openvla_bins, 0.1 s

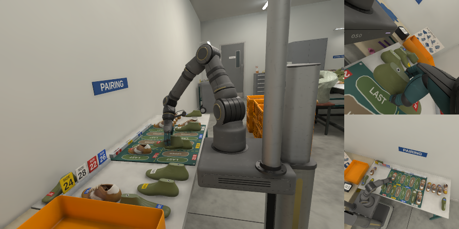R -11 143 899, 9 97 25, -26 26 -93, 37, tips 12 12 104, 17 61 105, 4 62 106. Base. Camera 464, -9 -97 -24

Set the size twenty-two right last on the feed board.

129 129 128 128 128 128 71 128 128 128 128 128 128 128 128 128 128 128 128
